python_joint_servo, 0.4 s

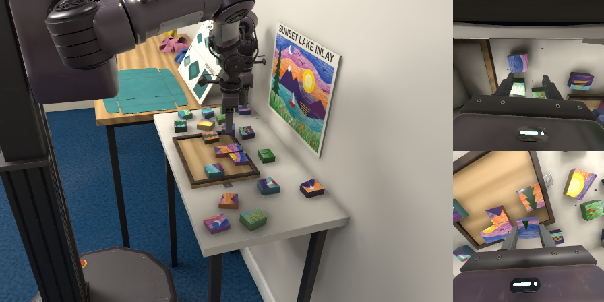R joints 103 -7 -127 80 -54 19 16, 468 56 877, 0 0 -100, 31 95 0, 43. L joints 86 32 -105 63 -73 5 117, 588 251 864, 0 0 -100, -9 -100 0, 60. Torso joints 756. Base. Camera 91 -945 1445, 30 79 -53, 94 -33 4
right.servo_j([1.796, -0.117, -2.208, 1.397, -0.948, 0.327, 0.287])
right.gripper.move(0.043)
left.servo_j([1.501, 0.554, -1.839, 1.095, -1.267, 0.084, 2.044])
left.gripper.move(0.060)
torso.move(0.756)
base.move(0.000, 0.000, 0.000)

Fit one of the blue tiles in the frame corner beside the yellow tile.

right.servo_j([1.734, -0.193, -2.157, 1.285, -1.008, 0.314, -0.019])
right.gripper.move(0.033)
left.servo_j([1.491, 0.558, -1.835, 1.005, -1.267, 0.097, 2.088])
base.move(0.000, 0.000, 0.001)
